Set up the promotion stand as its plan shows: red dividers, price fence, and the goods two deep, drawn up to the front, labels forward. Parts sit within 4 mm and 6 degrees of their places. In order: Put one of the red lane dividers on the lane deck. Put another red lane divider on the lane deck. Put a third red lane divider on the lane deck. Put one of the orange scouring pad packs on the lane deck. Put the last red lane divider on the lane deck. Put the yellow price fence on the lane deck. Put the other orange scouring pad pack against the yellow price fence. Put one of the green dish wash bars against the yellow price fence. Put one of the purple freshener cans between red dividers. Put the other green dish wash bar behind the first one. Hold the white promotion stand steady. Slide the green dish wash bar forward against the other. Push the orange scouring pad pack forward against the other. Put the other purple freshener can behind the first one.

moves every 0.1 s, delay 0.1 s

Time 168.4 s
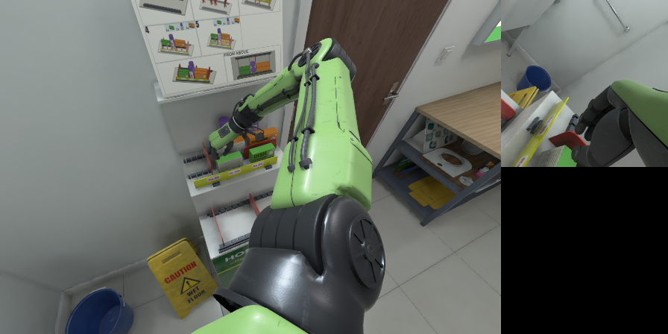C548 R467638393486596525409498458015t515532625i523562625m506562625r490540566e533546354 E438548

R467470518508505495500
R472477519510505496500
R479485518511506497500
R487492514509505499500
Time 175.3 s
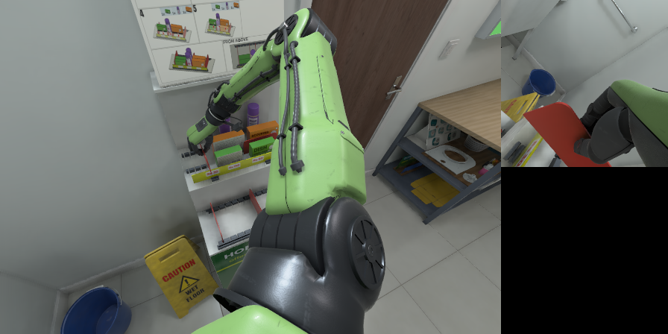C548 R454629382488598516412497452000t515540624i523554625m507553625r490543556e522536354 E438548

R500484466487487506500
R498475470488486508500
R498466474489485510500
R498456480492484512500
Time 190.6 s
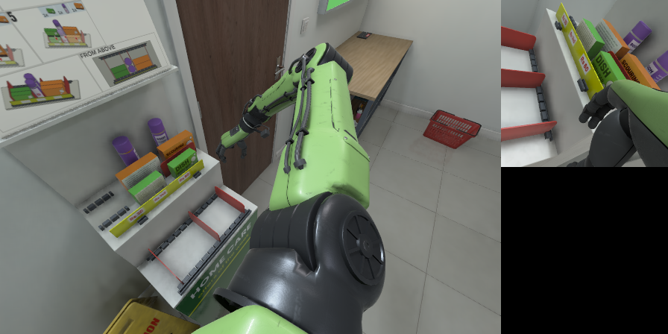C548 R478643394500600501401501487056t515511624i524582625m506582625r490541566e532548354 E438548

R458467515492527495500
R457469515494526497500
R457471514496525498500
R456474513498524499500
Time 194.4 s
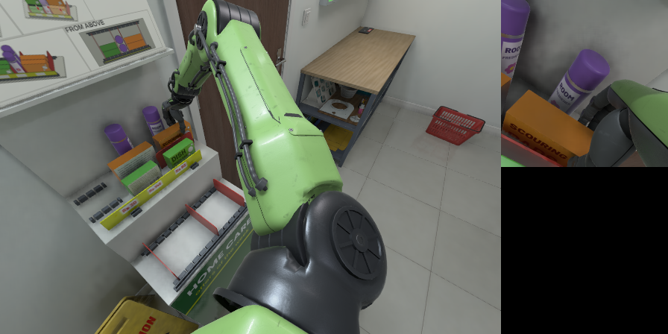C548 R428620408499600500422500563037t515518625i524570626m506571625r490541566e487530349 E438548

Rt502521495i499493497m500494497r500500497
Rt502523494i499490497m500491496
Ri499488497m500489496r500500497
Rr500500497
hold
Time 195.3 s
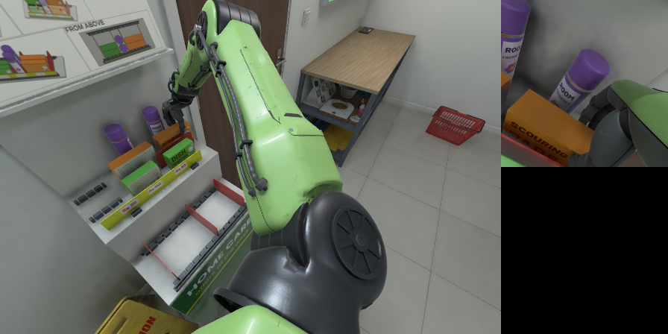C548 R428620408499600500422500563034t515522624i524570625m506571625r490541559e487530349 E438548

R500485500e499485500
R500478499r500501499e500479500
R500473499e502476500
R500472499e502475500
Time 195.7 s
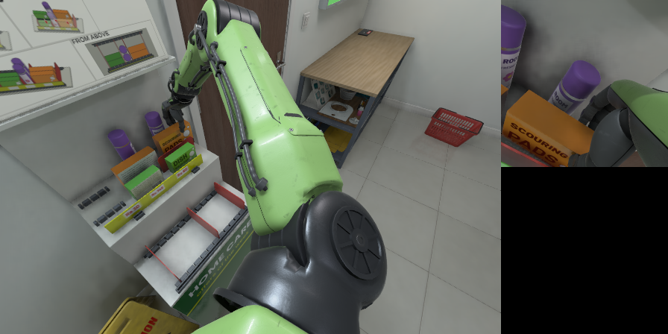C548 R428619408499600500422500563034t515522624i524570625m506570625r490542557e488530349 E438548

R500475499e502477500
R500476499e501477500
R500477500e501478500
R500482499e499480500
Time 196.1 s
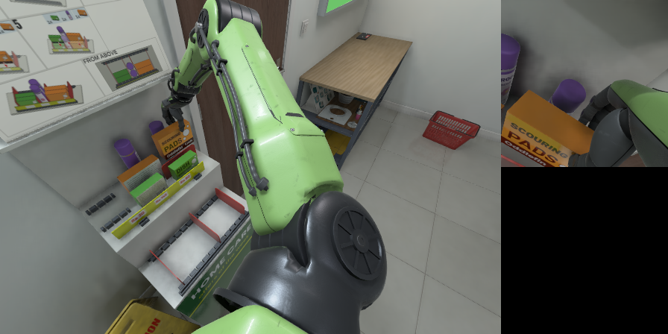C548 R428618408499600499422499563034t515522624i524570625m506570625r490542557e488529349 E438548

R500490499e498486500
hold
R500500500
hold
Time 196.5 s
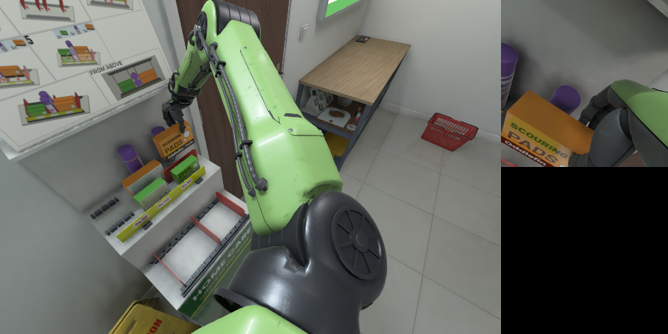C548 R428620408499600500422500563034t515522624i524570625m506570625r490542557e487530349 E438548

hold
hold
R509495497497500501500
R519492493492499503500
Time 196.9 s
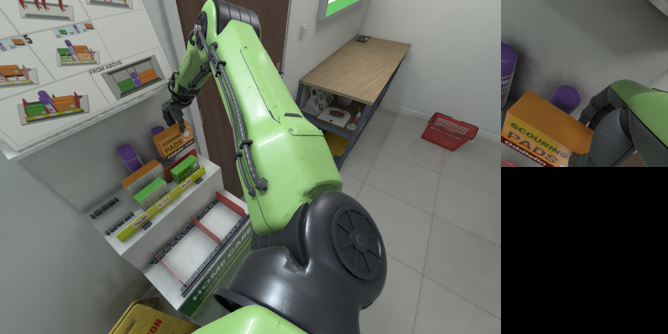C548 R429620408499600499422500563034t515522624i524570625m506571625r490542557e487530349 E438548

R528490484487497505500
R532490474484495507500
R528494464482492509500
R521499455483490509500
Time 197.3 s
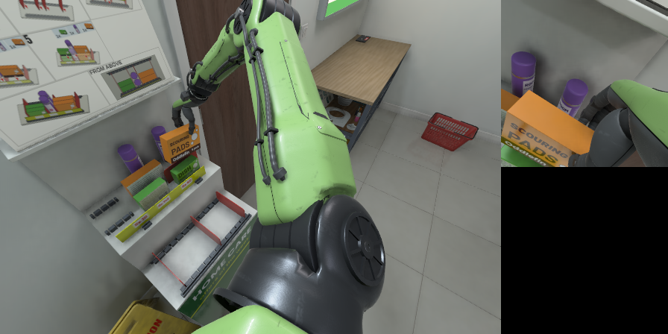C548 R441616397490596476417506556034t515522624i524570625m506570625r490542557e508528352 E438548

R513506450485488507500
R508512449488488505500
R505521451493490502500
R505529455497492499500
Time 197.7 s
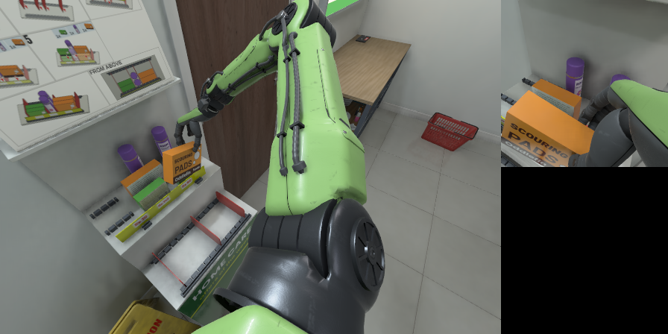C548 R445620377487590459410507542034t515522624i524570625m506570625r490542557e519531353 E438548

R508540460502496495500
R511547467507499493500
R516549478512503492500
R521547490516507492500
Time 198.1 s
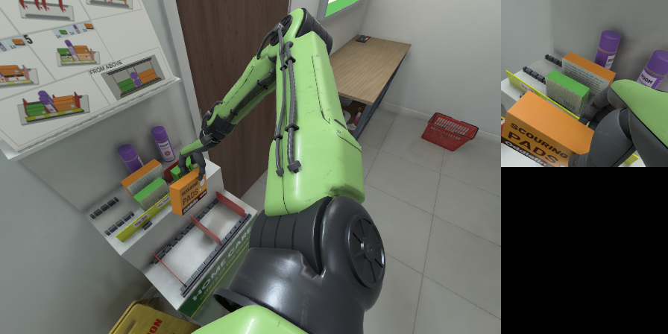C548 R451641361497594467409512540034t515522624i524570625m506570625r490542557e518536355 E438548

R525538501518510493500
R525525508518512496500
R520514511515511498500
R515508510511508498500
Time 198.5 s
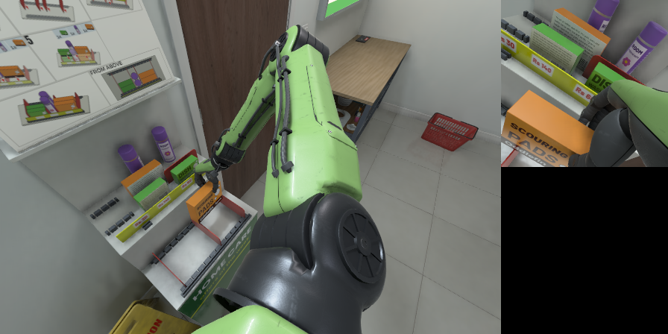C548 R461653364501600491418506556034t515522624i524570625m506570625r490542557e520542356 E438548

R507503506506504499500
R501501502502502500500
hold
R500500500
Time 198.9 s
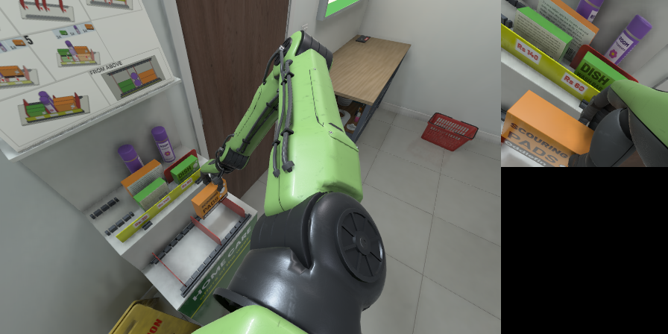C548 R463654366501600496420503560034t515522624i524570625m506570625r490542557e521543356 E438548

hold
hold
R499499499
R498498499501499500500
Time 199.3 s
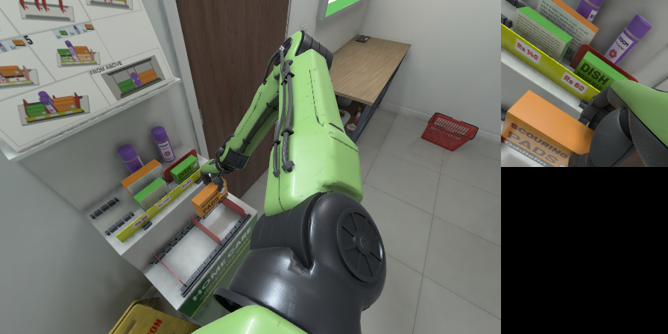C548 R463654366501600496420503560034t515522624i524570625m506570625r490542557e521543356 E438548

R498498499
hold
hold
hold
R500501499e502503500
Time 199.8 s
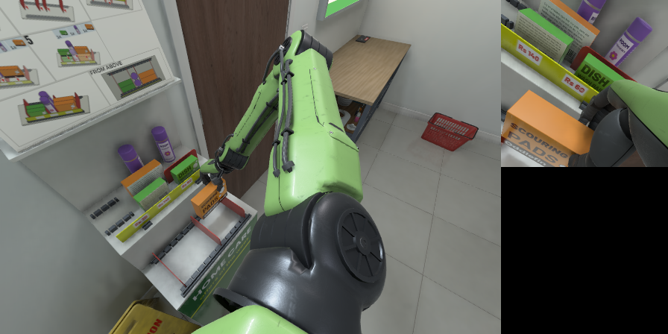C548 R463654366501600497420503559034t515522624i524570625m506570625r490542557e521543356 E438548

R500507499e503508500
R500514500e502515500
R499521500e497518500
R499526500e493520501
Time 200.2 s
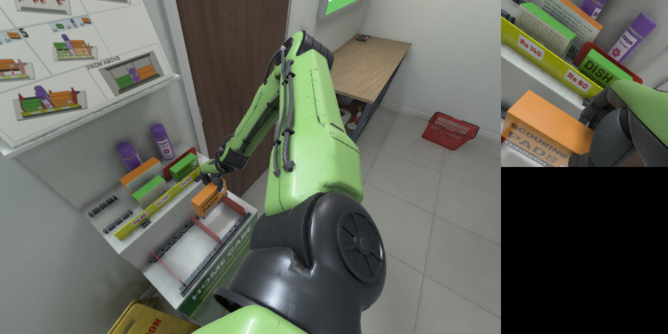C548 R463654366501600497420503559034t515522624i524570625m506570625r490542557e521543356 E438548

R499528500500500501500e493521501
R499526500e497522500
R499525499e499522500
R499524499e500522500
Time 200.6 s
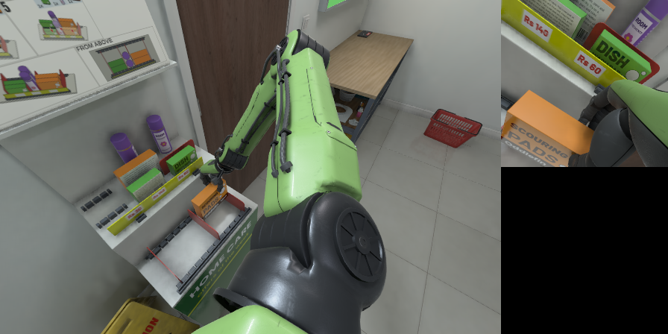C548 R463654366502600496420504560034t515522624i524570625m506570625r490542557e520543356 E438548

R499524500e500522500
R499525500e498522500
R499523500e501522500
R499518500e508523499
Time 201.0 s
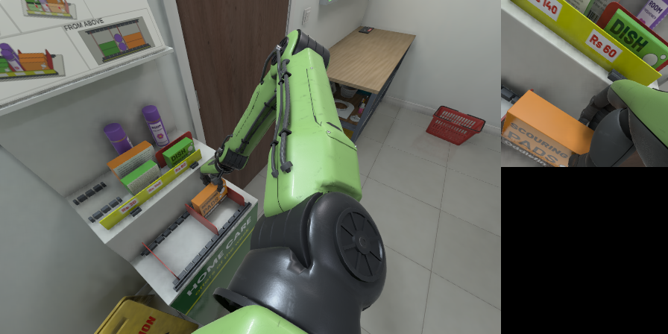C548 R463654366502600497420504560034t515522624i524570625m506570625r490542557e520543356 E438548

R499510500e506514499
R500502499e501504500
hold
hold
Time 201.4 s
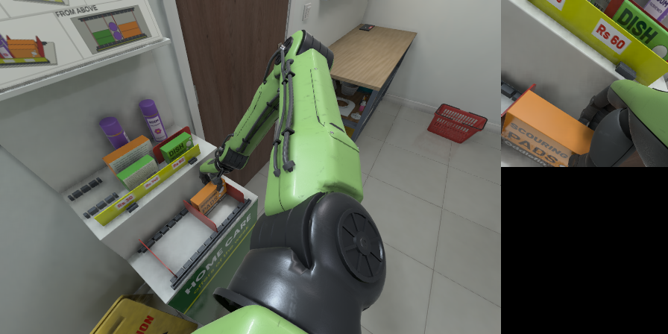C548 R462653366501600497420502559034t515521624i524570625m506570625r490542557e521543356 E438548

hold
Rt502521495i499490498r499501499
R500500500500500500500t501510498i500495499m500495499
Rt500499500i500500499m500500501r500499500
Rt500498500i500501500m500502500r501499501
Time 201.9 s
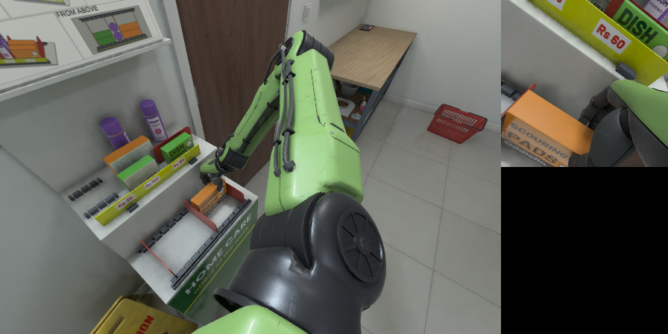C548 R462653366501600497420502559035t515521624i524570625m506571625r489543556e522543356 E438548

Rt500498500i500503500m500503500
Rt500497500i500504500m500504499
Rt500492500i500509500m500509500r500499503
Ri500509500r500499505
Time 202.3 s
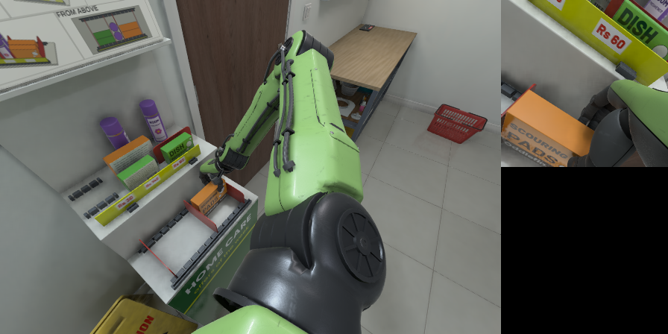C548 R462654366501600497420503559042t515517624i524574625m506574625r490542557e522543356 E438548

Rt500495500m500506500r500499505
Rr500499506
hold
hold
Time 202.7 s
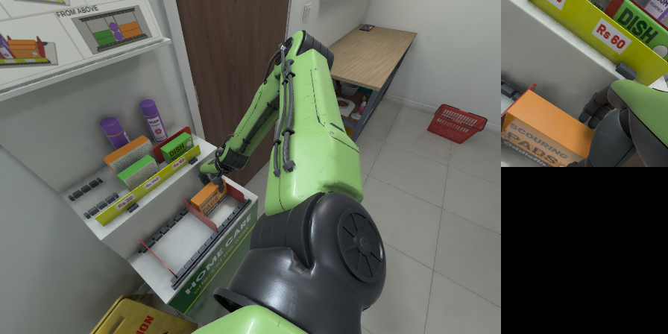C548 R462654366501600497420503559056t515511624i524582625m506582625r490541562e522543356 E438548

Rr500500502
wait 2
R500499500
R500496500e500496500
R500489500e499489500
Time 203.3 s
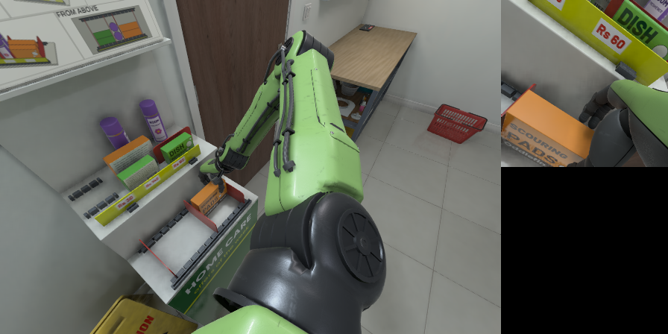C548 R462653366501600497420502559056t515511624i524582625m506582625r490540566e522543356 E438548

R500482499e501482500
R500475499e505480500
R501471500e508480499
R501472500e506480499
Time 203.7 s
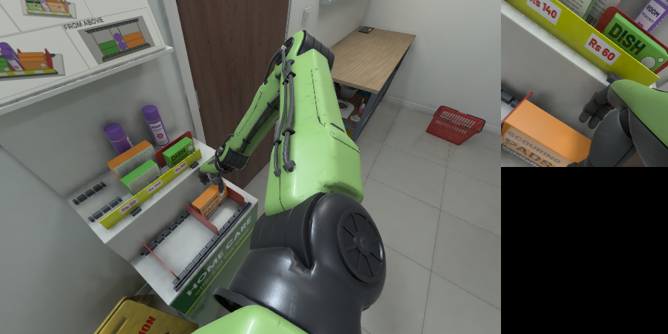C548 R462653366500600498420501559056t515511624i524582625m506582625r490540566e524542355 E438548

R502476500e501479500
R501476500e499478500
R501476500e500478500
R501475499e501478500
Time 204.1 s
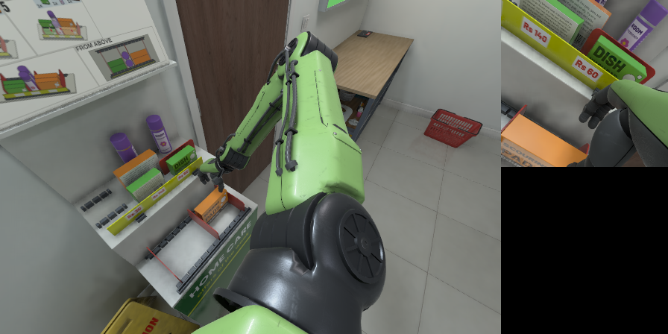C548 R462653366499600498420501559056t515511624i524582625m506582625r490540566e524542355 E438548

R501475500e500478500
R501475500e499478500
R501479500e496477500
R501485499e493481501
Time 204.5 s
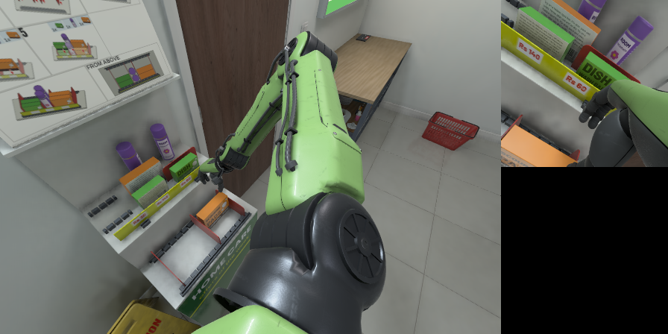C548 R462653366499600498420501559056t515511624i524582625m506582625r490540566e523544355 E438548

Re496490500
R500499500
hold
hold
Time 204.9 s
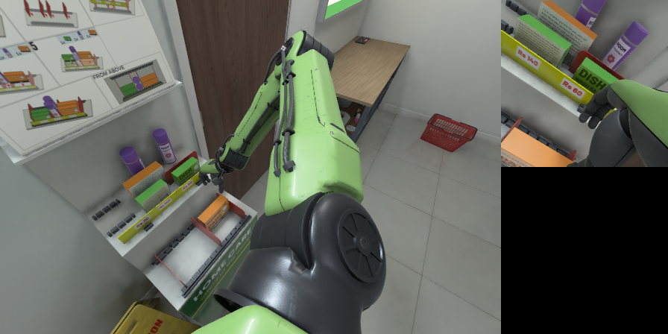C548 R463654366501600497420503559056t515511624i524582625m506582625r490540566e522543356 E438548

hold
hold
B497500510
B491500527
